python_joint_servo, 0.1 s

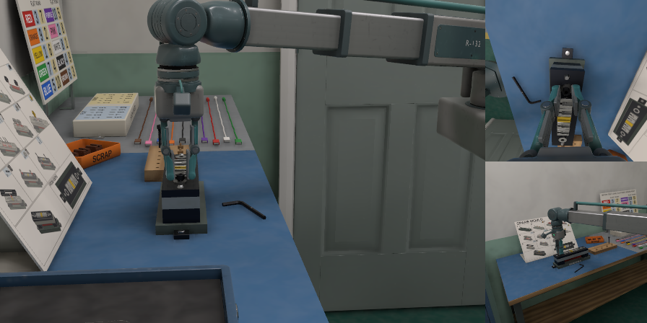R joints -28 95 173 173 0 -95 112, 759 378 945, 0 0 -100, 99 10 0, 19. Torso joints 609. Base. Camera 743 1370 1217, -8 -96 -25, -100 8 0
arm.servo_j([-0.490, 1.662, 0.173, 0.173, -0.001, -1.659, 1.961])
arm.gripper.move(0.019)
torso.move(0.609)
base.move(0.000, 0.000, 0.000)

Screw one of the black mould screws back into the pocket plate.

arm.servo_j([-0.490, 1.662, 0.173, 0.173, 0.001, -1.659, 1.253])
